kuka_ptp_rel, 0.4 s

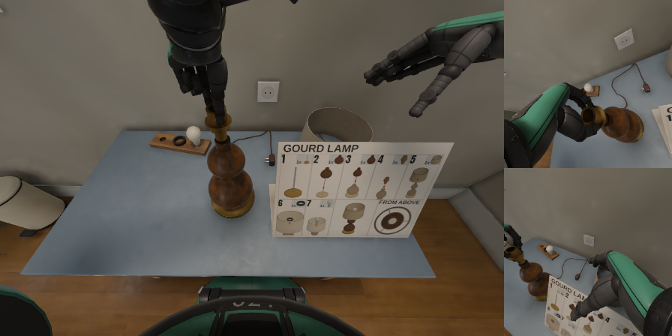R joints 62 95 -33 122 119 -60 31, 422 -241 401, -11 57 -82, 99 17 -1, 96, tips 15 -12 123, 21 106 124, 4 106 125, -13 107 122, -28 104 102. L joints -37 146 72 121 93 -87 102, 424 68 360, -6 0 -100, -94 -34 5, 30, tips 15 -21 124, 24 -66 125, 6 -66 126, -10 -43 56, -22 -42 51. Torso joints 229. Base. Head 0 45. Camera 141 0 551, 60 0 -80, 0 -100 0

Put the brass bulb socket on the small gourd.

R: PTP_REL {A1 0.00, A2 -0.16, A3 0.09, A4 0.02, A5 -0.19, A6 -0.10, A7 0.20}
L: PTP_REL {A1 -0.67, A2 -4.36, A3 0.45, A4 2.32, A5 -2.29, A6 5.55, A7 -11.44}
L: GRIP(15.2)
